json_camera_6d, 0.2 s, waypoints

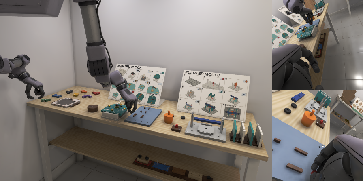R -30 121 1175, -2 96 28, 82 17 -54, 4, tips 15 36 125, 21 56 126, 5 54 126, -12 42 56, -27 39 52. L -603 53 1168, 4 99 15, -99 5 -9, 14, tips 15 -26 109, 23 -67 110, 5 -43 74, -11 -40 66, -27 -38 59. Base. Camera 511, 2 -96 -28
{"right": {"position": [-0.030, 0.121, 1.175], "rotation": [0.567, -0.226, 0.792, 0.823, 0.174, -0.540], "gripper": 0.004, "thumb": [0.015, 0.036, 0.125], "index": [0.021, 0.056, 0.126], "middle": [0.005, 0.054, 0.126], "ring": [-0.012, 0.042, 0.056], "little": [-0.027, 0.039, 0.052]}, "left": {"position": [-0.603, 0.053, 1.168], "rotation": [0.101, 0.144, -0.984, -0.994, 0.050, -0.094], "gripper": 0.014, "thumb": [0.015, -0.026, 0.109], "index": [0.023, -0.067, 0.110], "middle": [0.005, -0.043, 0.074], "ring": [-0.011, -0.040, 0.066], "little": [-0.027, -0.038, 0.059]}, "base": [0.000, 0.000, 0.000]}

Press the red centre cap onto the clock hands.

{"right": {"position": [-0.056, 0.094, 1.190], "rotation": [0.610, -0.216, 0.763, 0.793, 0.186, -0.581], "gripper": 0.000, "thumb": [0.016, 0.047, 0.122], "index": [0.021, 0.051, 0.124], "middle": [0.005, 0.050, 0.123], "ring": [-0.012, 0.042, 0.056], "little": [-0.027, 0.040, 0.051]}, "left": {"position": [-0.604, 0.053, 1.168], "rotation": [0.101, 0.145, -0.984, -0.994, 0.049, -0.094], "gripper": 0.014, "thumb": [0.016, -0.026, 0.109], "index": [0.023, -0.067, 0.110], "middle": [0.005, -0.043, 0.073], "ring": [-0.012, -0.040, 0.065], "little": [-0.027, -0.038, 0.059]}, "base": [0.000, 0.000, 0.000]}
